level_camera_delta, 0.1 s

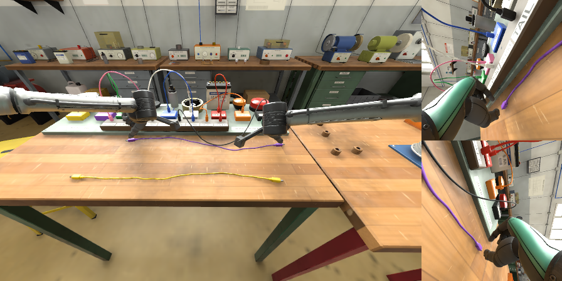R 241 314 399, 62 77 13, -10 -9 99, 10, tips 15 29 125, 15 64 125, 7 43 74, -10 40 66, -22 39 59. L -298 316 431, -63 77 -5, 17 8 -98, 10, tips 15 -29 124, 15 -64 125, 6 -44 74, -10 -40 66, -22 -39 60. Base. Head 0 27. Camera 1221, 0 64 77, 100 0 0

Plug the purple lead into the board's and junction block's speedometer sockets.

R509506499498497489499t500500500i500500501m500500500r500500500l500500500 L490506500496503511501t500500500i500500500m500500500r500500500l500500500 B500500500
